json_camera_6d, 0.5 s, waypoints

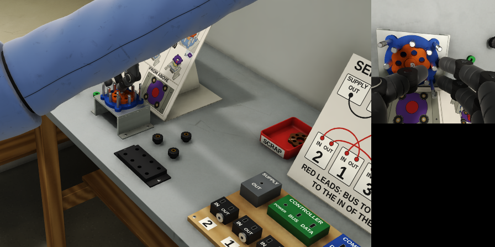R -165 -105 1446, -16 78 61, -63 -56 54, 13, tips 0 -19 176, 15 17 178, -15 17 178. Camera 832, 5 -82 -56
{"arm": {"position": [-0.165, -0.105, 1.446], "rotation": [-0.762, 0.293, -0.578, -0.627, -0.557, 0.544], "gripper": 0.013, "thumb": [0.000, -0.019, 0.176], "index": [0.015, 0.017, 0.178], "middle": [-0.015, 0.017, 0.178]}}

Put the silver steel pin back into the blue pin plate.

{"arm": {"position": [-0.164, -0.116, 1.438], "rotation": [-0.762, 0.292, -0.578, -0.627, -0.558, 0.544], "gripper": 0.017, "thumb": [0.000, -0.022, 0.178], "index": [0.015, 0.017, 0.178], "middle": [-0.015, 0.016, 0.178]}}
